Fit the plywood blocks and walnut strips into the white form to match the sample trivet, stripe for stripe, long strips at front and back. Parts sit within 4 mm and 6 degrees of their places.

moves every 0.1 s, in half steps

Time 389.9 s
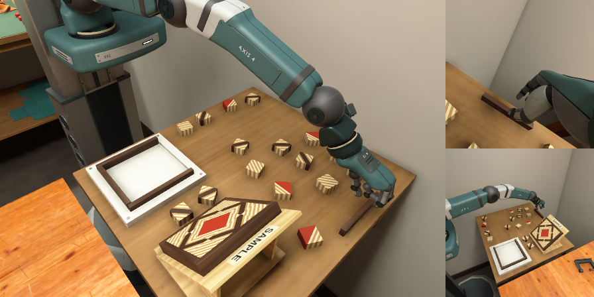C542 R577627354519598508564494424014t515527624i515567625m506544574e479547418

R500516500
R500532500
R498540500
R500536498
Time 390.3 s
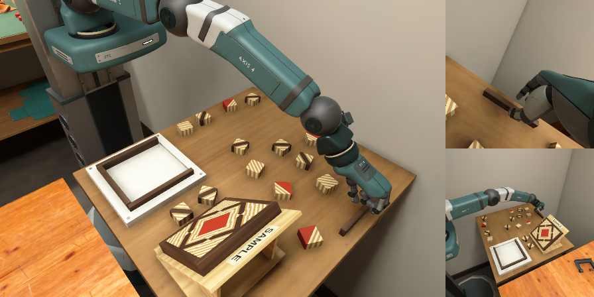C542 R577633354518598508564494424014t515527624i515567625m506544574e479552418

R500528500
R500522500
R500514500
R498510500
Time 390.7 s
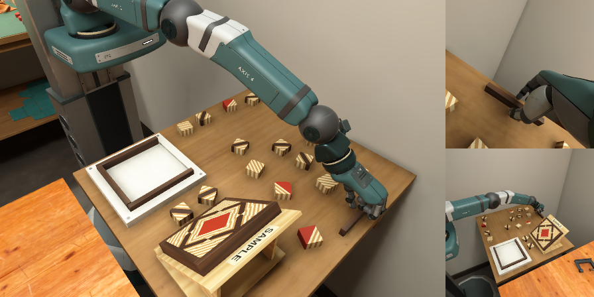C542 R577638354519598508564494424014t515527624i515567625m506544574e479557418

R500504500
R500502500
hold
Rt500504500i500496500
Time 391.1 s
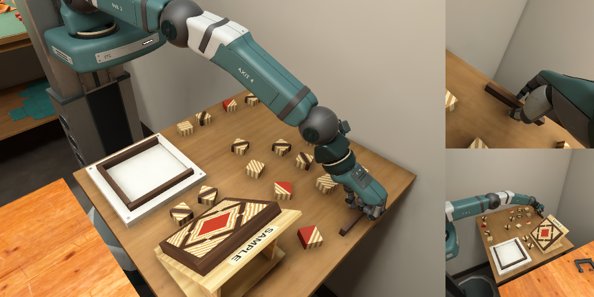C542 R577638354519598508564494424014t515527624i515567625m506544574e479558418

hold
Ri500496500
Rt500503500i500496500
Ri501496500
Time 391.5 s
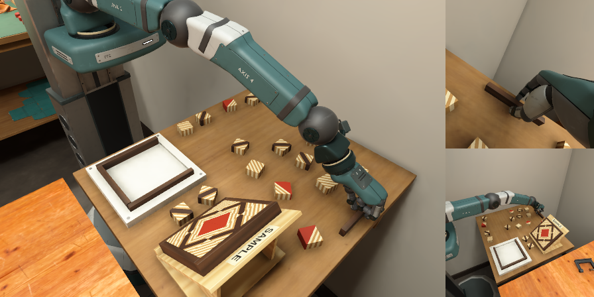C542 R577638354519598508564494424007t515531624i515563625m506544574e479558418

Rt500503500i501496500
Rt500503500i501496500
Ri500496500
Rt500503500i500496500
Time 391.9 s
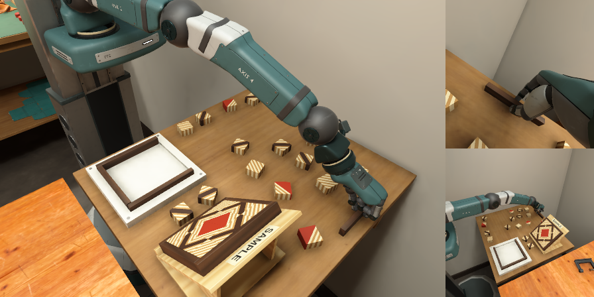C542 R577638353519598508564494424002t516534624i516559626m506544574e479558418

Rt500501500i500498500
Rt500505499i501495498m500500498
Rt500508497i501491496m500500497
Rt500509497m500500497
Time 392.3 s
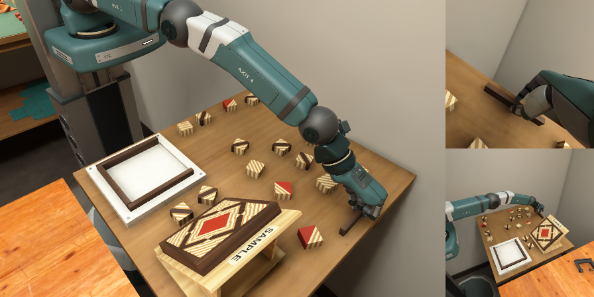C542 R577638354519598508564494424001t515534624i516557625m506544572e479558418

Rt501510497i502491497m500500497
Ri501491497m500500497
Rm500500497
Ri501491497m500500497
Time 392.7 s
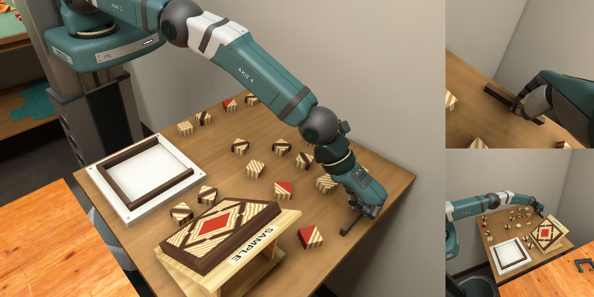C542 R577638354519598508564494424001t515535624i516557625m506544569e479558418

R500496500
R498478502m500500497
R491458502502502500500
R465448511508510500500
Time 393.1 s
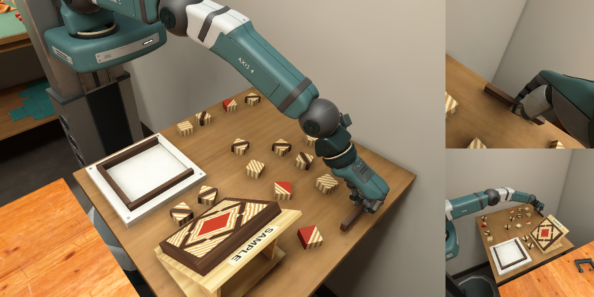C542 R576634354519598508564494423001t515535624i516557625m507544566e479552418

R434450521516518501500m500500497
R410456532522526501500
R396466538526530501500
R390476538526534503500
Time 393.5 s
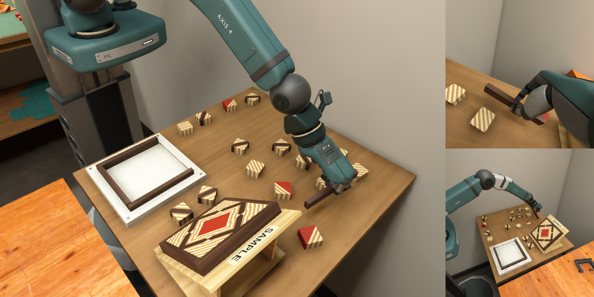C542 R556624361522596520547507412001t515535624i516557625m507544563e473524419

R388484538528534504500
R388488540526536503500
R386490540526538503500
R388492540526538503500
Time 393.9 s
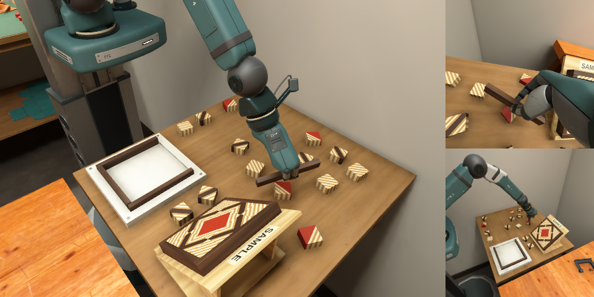C542 R536622369527592529526522406001t515535624i516557625m507544563e464506422

R388496540525538505500
R388498540524540505500
R386500540524542505500
R385502542524542505500
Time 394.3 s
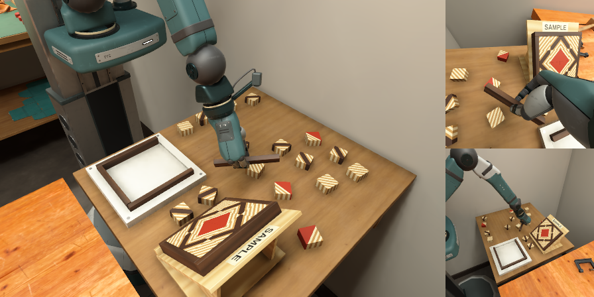C542 R513621378535587535498538408001t515535624i516557625m507544563e454495424

R387502542522544504500
R387504542522544504500
R385506542521546506500
R385508542521548506500
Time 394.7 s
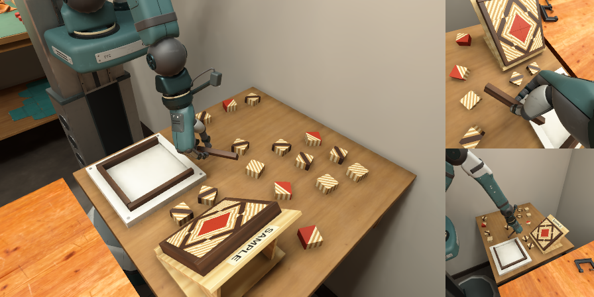C542 R487621388545582535465552422001t515535624i516557625m507544563e445487427

R388510540519550506500
R396514538517546506500
R410516532515540505500
R430516524511532504500
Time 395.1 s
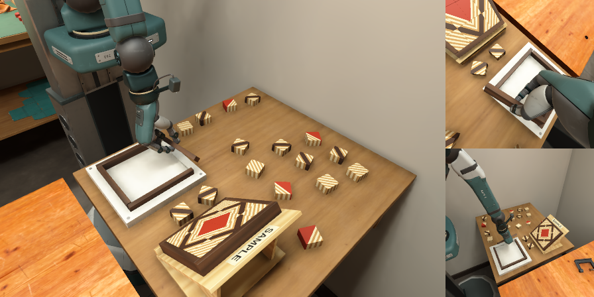C542 R467624396553580528442558444001t515535624i516557625m507544563e437483428

R450514516509524504500
R472508508505514503500
hold
hold
hold
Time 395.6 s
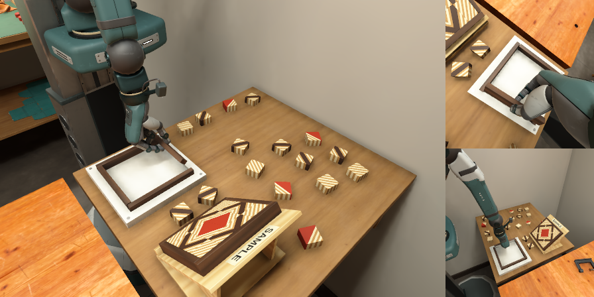C542 R462625397554580526436559451001t515535624i516557625m507544563e435483426

hold
R500512500502502500500
R500524500504504501500
R500526500
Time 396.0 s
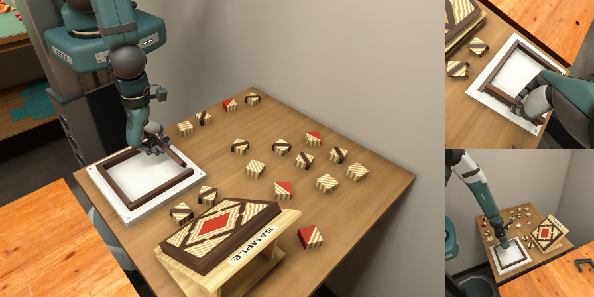C542 R462628397554580527435560453001t515535624i516557625m507544563e436485424

R500518498
R503508496500502500500
R503502495
R503504496498500500500
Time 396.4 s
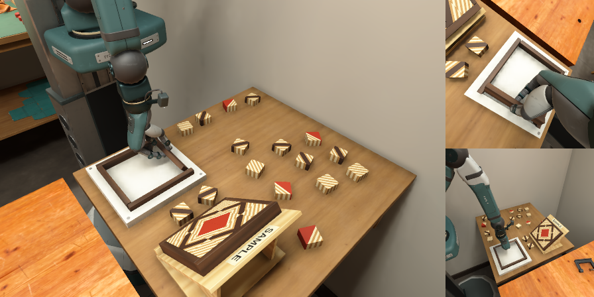C542 R462630396554580526435560453001t515535624i516557625m507544563e438487422

R500508500495500497500
R500514502493500496500
R497518504495500497500
R498520502496500497500
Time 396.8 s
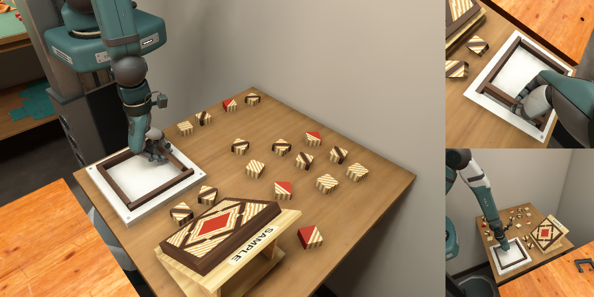C542 R462633397556579523436559451001t515535624i516557625m507544563e439489420

R498516502t501507498i501493498m500501500
R500508502500496500500t500502499i500498499
R502500500500492502500t500499500i500501500m500499500
R504496501502492502500t500497500i500503500m500499500
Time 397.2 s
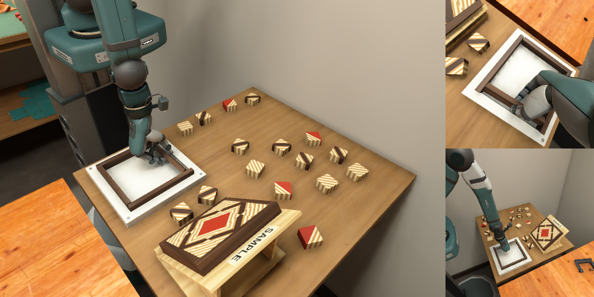C542 R462635397555580525438559448003t515534624i516559625m507544563e440491419

R504494501504494503500t500495500i499505500
R505496503505494503500t500494500i499507500m500501504
R509498504507494504500t500496500m500500504
R513500507507494506500i500503500m500499508
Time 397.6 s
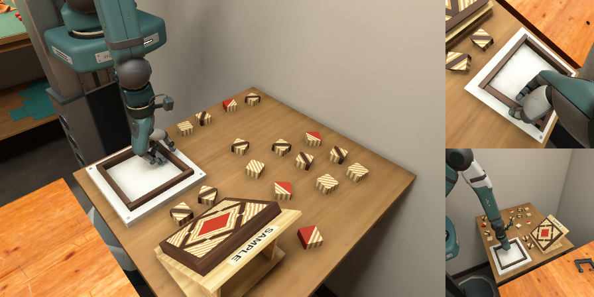C542 R464634398552580530438559448011t515528624i515566625m507544566e440490420

R514500509507494506500m499500505
R512498509507494504500m499501504
R511498506505494503500m500500502
Rm500500503
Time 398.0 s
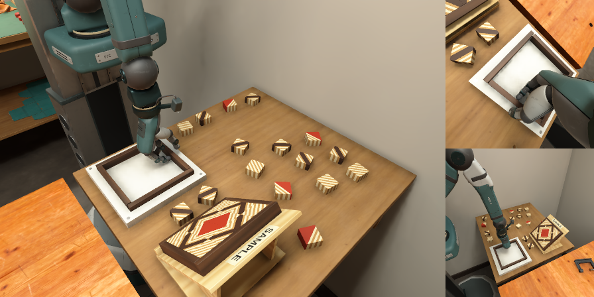C542 R466634400548580536439560448012t515528624i515566625m506544572e442490420

R502500502
Rm500500502
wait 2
R496500497
R493494494
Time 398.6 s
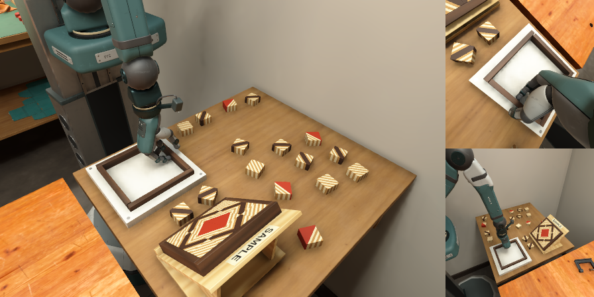C542 R466634400548580536439560448012t515528624i515566625m506543574e442490420

R495476495
R503456496500498500500t501493500i500507500
R535450491495484497500t501489500i500510500
R569454482487468493500t500490500
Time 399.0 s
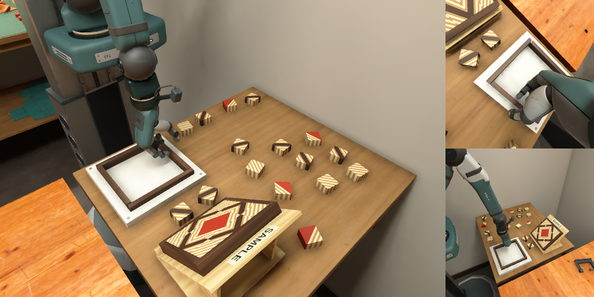C542 R468626398547580537442560445020t515523624i515572625m506543574e439486425

R599468474482456490500
R614480471480452490500
R620488472478452487500
R622494472478454487500
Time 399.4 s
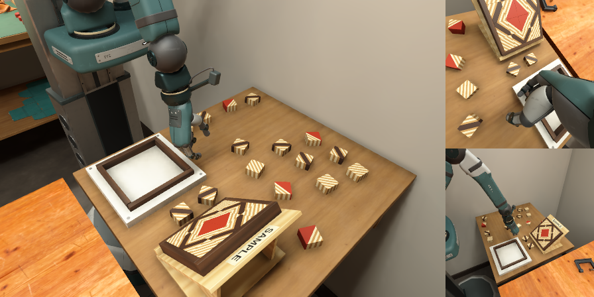C542 R487622393541582540465555424027t515517624i515576625m506543574e446487429

R622498472476456489500
R620500472476456489500
R620502472474458488500
R620506474474460488500
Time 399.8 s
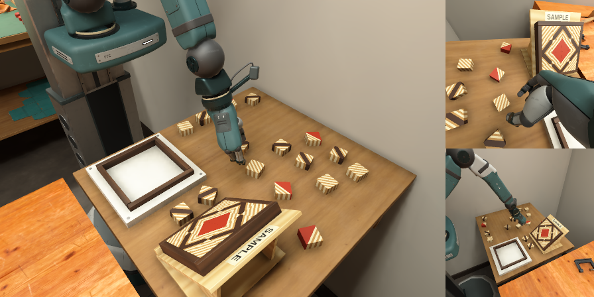C542 R512621387534586539496542409028t515517624i515576625m506543574e456494428

R622508474474462488500
R620510474472464488500
R618512473472464488500
R615514475472466488500
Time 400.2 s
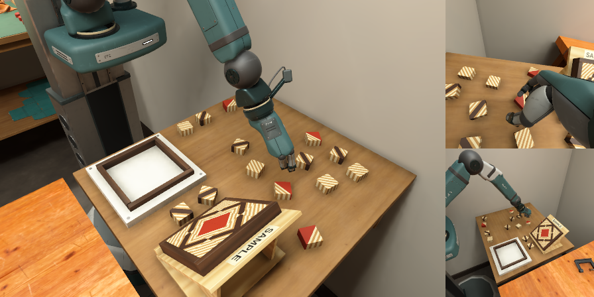C542 R540623380531590530529521407028t515517624i515576625m506543574e466504426

R607518475473470490500
R594520479475474491500
R571520482481482492500
R551516488487488493500
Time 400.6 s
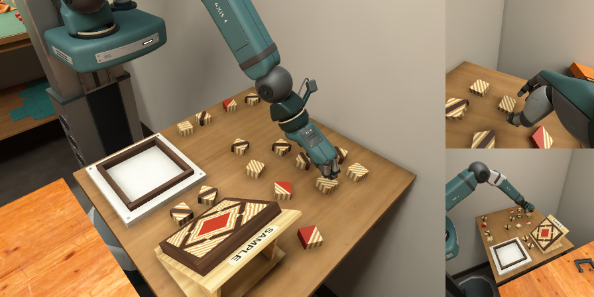C542 R559627376531593521547504412028t515517624i515576625m506543574e474517425

R526510493493494496500
hold
hold
hold
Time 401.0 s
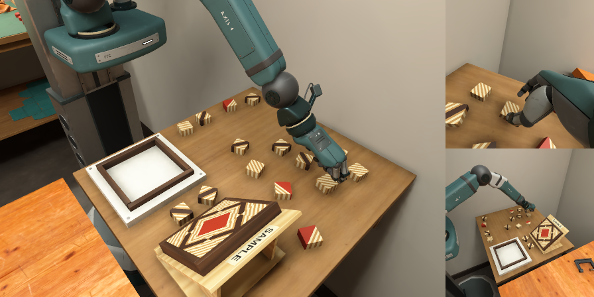C542 R563628375532593519549500413028t515517624i515576625m506543574e476520425

R502518500
R504534501
R502538502
R502530502t500505500i500495500
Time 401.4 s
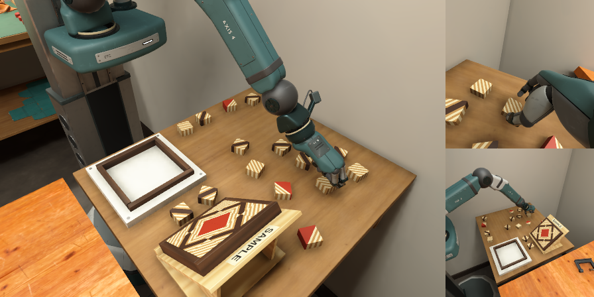C542 R563633375532593519549500413028t515517624i515576625m506543574e477524424

R502522502
R502516500
Rt500504500i500496500
Rt500499500i500498500
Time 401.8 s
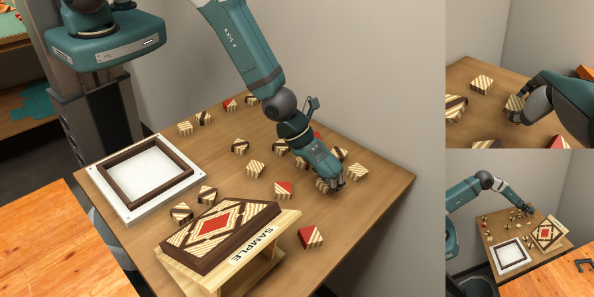C542 R564637375532593519549501413022t515521624i515572625m506543574e478527424

Rt500502500i500497500
Rt500506499i500494499m500500497
R500500500498498502500
R502500500494488509500t501507499i501493499m500500497
R504502501489480516500m500500497
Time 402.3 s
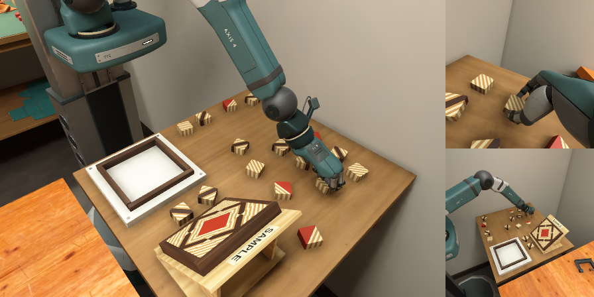C542 R564637375529594518552500415020t515522624i515571625m506543571e478527424

R504502501486474518500t500507499m500500497
R504500503486472518500m500500497
R504500503486472518500
R504500503486470518500m500500497
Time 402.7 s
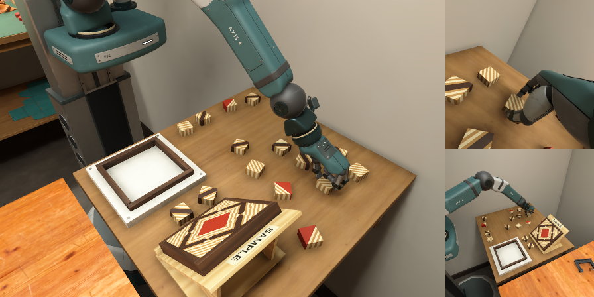C542 R564637375514598512568500427020t516522624i515570626m506543568e479528424

R504500503485470515500
R504500503483470513500
R503500505483470513500m500501499
R503502505483470513500
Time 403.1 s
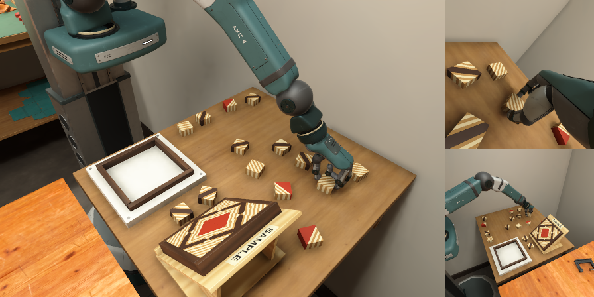C542 R564637375503600503581500441020t515522624i515571626m507543565e480529425

R503502505483472511500
R501500504482472509500
R501500504482470509500
R501502504480470508500
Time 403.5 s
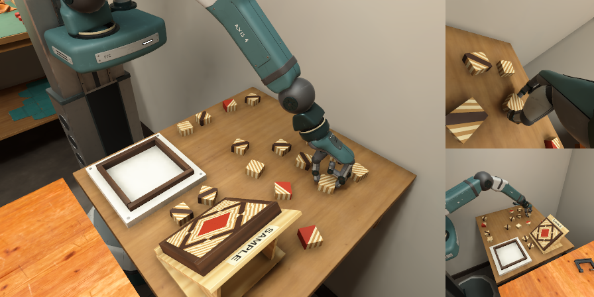C542 R564637376496599490591500460021t515522624i515571626m506544565e480529426

R501502504480472508500
R499502504478472506500
R499502504478472506500
R499502506477472503500
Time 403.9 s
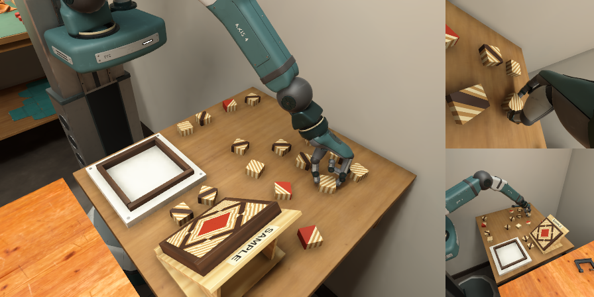C542 R564637376495596472598500482021t515522624i515571626m506544565e481528427

R499502506477474503500
R497498504477476501500
R496478501485486501500
R488458500
